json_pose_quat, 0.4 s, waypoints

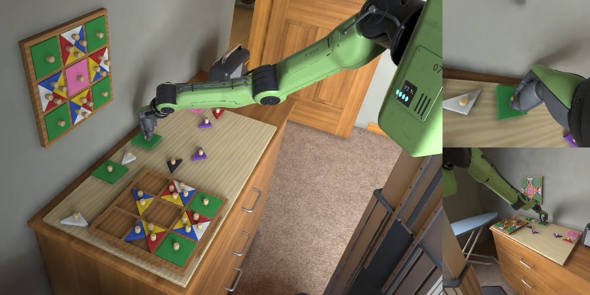R 475 -593 41, 0 0 -100, 26 -97 0, 2, tips 15 35 125, 15 61 125, 7 43 73, -10 40 65. Base. Camera 668 413 802, -33 -72 -61, -94 33 11
{"arm": {"position": [0.475, -0.593, 0.041], "rotation": [0.002, 0.991, 0.131, -0.002], "gripper": 0.002, "thumb": [0.015, 0.035, 0.125], "index": [0.015, 0.061, 0.125], "middle": [0.007, 0.043, 0.073], "ring": [-0.010, 0.040, 0.065]}, "base": [0.000, 0.000, 0.000]}

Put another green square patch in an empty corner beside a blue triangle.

{"arm": {"position": [0.446, -0.583, 0.081], "rotation": [0.011, 0.998, 0.055, -0.009], "gripper": 0.000, "thumb": [0.015, 0.037, 0.125], "index": [0.015, 0.059, 0.125], "ring": [-0.010, 0.040, 0.064]}}
